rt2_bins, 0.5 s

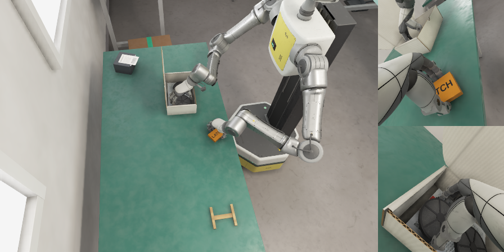R 653 44 27, 0 0 -100, 99 12 0, 98, tips 9 -10 133, 25 103 136, 7 105 136, -11 100 131. L 482 282 16, 0 -1 -100, -51 86 0, 56, tips 13 -14 134, 25 -87 135, 6 -86 135, -11 -88 132. Base. Camera 785 1025 1296, -10 -53 -84, -99 16 1

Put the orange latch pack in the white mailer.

0 128 128 128 128 128 128 0 127 123 126 128 139 126 128 136 127 128 140 127 128 128 128 128 128 128 159 128 120 127 128 131 127 128 127 127 128 130 127 128 128 128
